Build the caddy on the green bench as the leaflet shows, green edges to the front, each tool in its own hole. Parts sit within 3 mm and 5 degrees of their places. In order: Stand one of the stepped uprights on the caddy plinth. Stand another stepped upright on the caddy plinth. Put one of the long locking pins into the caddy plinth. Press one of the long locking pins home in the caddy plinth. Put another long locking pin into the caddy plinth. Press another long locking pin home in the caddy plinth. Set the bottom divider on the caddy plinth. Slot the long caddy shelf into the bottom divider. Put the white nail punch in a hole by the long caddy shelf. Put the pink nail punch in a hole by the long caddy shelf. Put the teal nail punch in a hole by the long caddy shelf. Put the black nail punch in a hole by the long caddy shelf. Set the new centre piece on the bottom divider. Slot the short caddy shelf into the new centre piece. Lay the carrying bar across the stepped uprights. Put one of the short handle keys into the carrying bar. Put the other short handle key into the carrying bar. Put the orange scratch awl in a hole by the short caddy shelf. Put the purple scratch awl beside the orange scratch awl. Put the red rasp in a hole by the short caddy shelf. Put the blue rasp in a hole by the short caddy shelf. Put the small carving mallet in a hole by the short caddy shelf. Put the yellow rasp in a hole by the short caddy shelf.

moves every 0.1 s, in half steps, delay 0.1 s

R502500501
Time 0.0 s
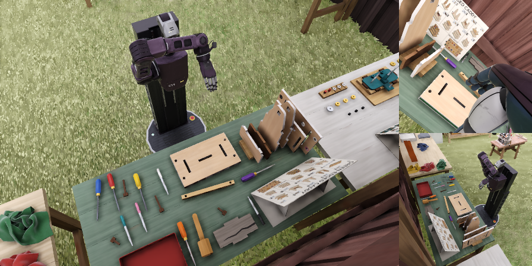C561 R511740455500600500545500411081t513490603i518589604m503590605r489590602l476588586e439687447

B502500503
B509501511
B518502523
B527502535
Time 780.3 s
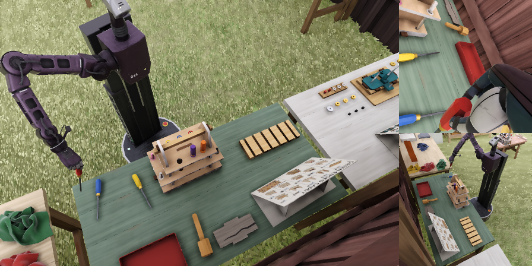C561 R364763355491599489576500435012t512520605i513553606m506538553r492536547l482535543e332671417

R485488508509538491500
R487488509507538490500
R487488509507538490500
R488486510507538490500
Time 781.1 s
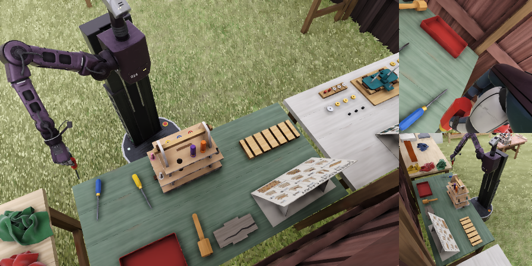C561 R358758359503600500535499406012t513520605i513553606m506538553r492536547l482535543e334665423

R492486512504538488500
R495486511504538488500
R495486511501538489500
R496486512499536488500
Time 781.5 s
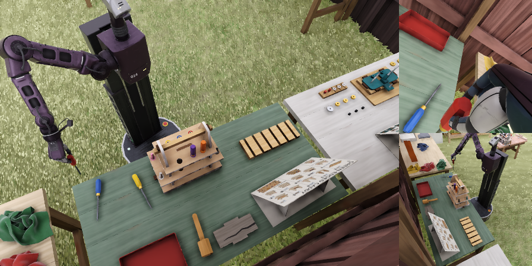C561 R357755361512599500506499400012t513520605i513553606m506538553r492536547l482535543e335662426

R496486512499536488500
R497486510501530489500e504490513
R500490509499524493500e506492510
R502494505500514496500
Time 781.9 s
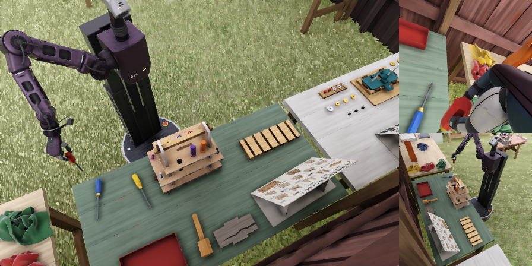C561 R356753363519598496485499401012t513520605i513553606m506538553r492536547l482535543e335661430

hold
hold
hold
hold
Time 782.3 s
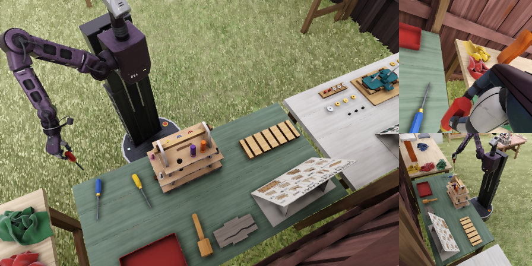C561 R356753363520598496482499402012t513520605i513553606m506538553r492536547l482535543e336660430

hold
R504494502e496496498
R504482502e496484498
R502468501e496472498
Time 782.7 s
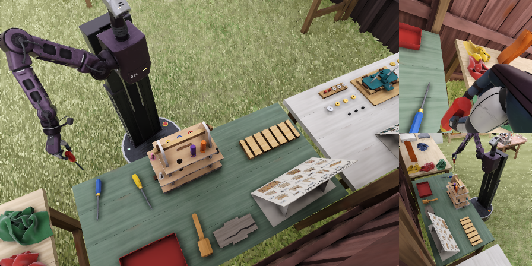C561 R356751363520598496482499402012t513520605i513553606m506538553r492536547l482535543e335659430

R502456501e500460500
R502446501e506450501
R504440502e510444503
R504446500e504448500
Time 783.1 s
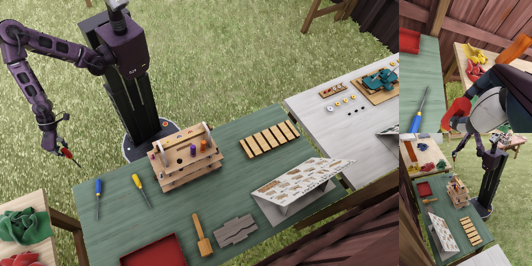C561 R356740363520598496482499402012t513520605i513553606m506538553r492536547l482535543e336649431

R504452500e499454497
R502452501e500454500
R502454501e498456499
R502456501e498458499
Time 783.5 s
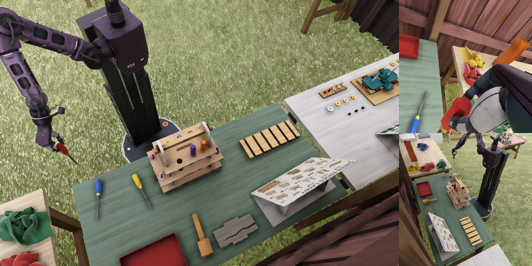C561 R356732363520598496482499402012t513520605i513553606m506538553r492536547l482535543e337639431

R502456501e499458497
R502454501e501456498
R504454502e498456499
R504454502e498456499
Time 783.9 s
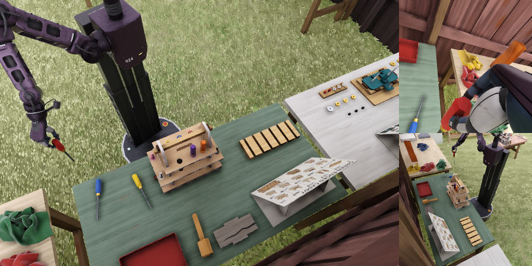C561 R356723363520598496482499402012t513520605i513553606m506538553r492536547l482535543e337630431

R504454502e499458497
R502456501e499456497
R502456501e499458497
R502460501e496462496
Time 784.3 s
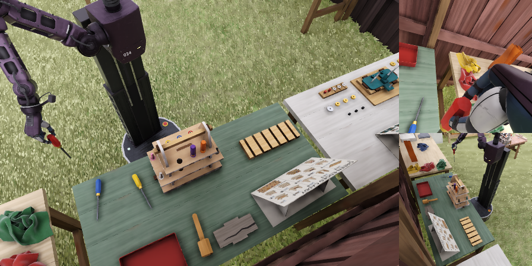C561 R356713363520598496482499402012t513520605i513553606m506538553r492536547l482535543e337621431

R504468500e489470495
R504482500e490484493
Re496496496
R502498501
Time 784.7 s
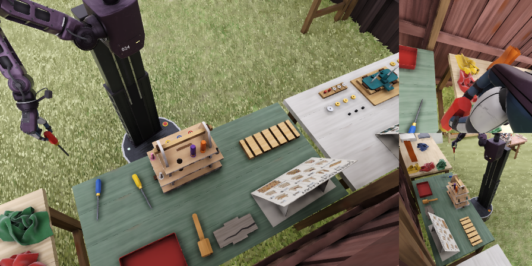C561 R356710363520598496482499402012t513520605i513553606m506538553r492536547l482535543e335617430

hold
hold
hold
B501502500
